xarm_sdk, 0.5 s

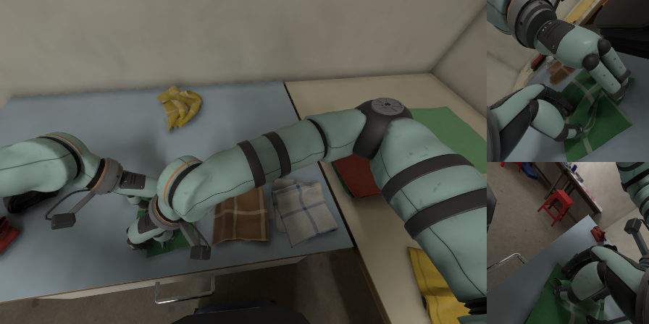R 339 145 141, 0 2 -100, -11 99 2, 24, tips 12 20 104, 18 57 105, 3 57 105. L 420 156 141, 0 -2 -100, -11 99 -2, 25, tips 14 -20 104, 18 -57 105, 4 -58 105. Base. Head -5 38. Camera 227 -6 566, 57 -7 -82, -8 -100 3
right.set_servo_cartesian([339.1, 144.9, 141.1, 179.1, 0.2, -173.5])
right.set_gripper_position(250)
right.move_thumb(12.5, 20.4, 104.0)
right.move_index(17.7, 56.9, 105.0)
right.move_middle(3.4, 56.6, 105.3)
left.set_servo_cartesian([420.2, 155.8, 141.0, -178.6, -0.3, -173.9])
left.set_gripper_position(261)
left.move_thumb(13.7, -20.2, 104.1)
left.move_index(18.1, -57.5, 105.4)
left.move_middle(3.7, -57.6, 105.3)
base.move(0.0, 0.0, 0.0)
head.move(-5.0, 38.1)

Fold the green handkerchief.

right.set_servo_cartesian([339.2, 148.7, 139.6, 179.0, 0.2, -173.6])
right.set_gripper_position(480)
right.move_thumb(12.5, 5.0, 104.1)
right.move_index(17.8, 63.6, 105.0)
right.move_middle(3.4, 63.2, 105.3)
left.set_servo_cartesian([420.1, 159.9, 139.3, -178.6, -0.3, -173.9])
left.set_gripper_position(484)
left.move_thumb(11.7, -4.5, 103.9)
left.move_index(18.0, -63.4, 105.5)
left.move_middle(3.7, -63.7, 105.3)
base.move(-0.1, -0.1, 0.0)
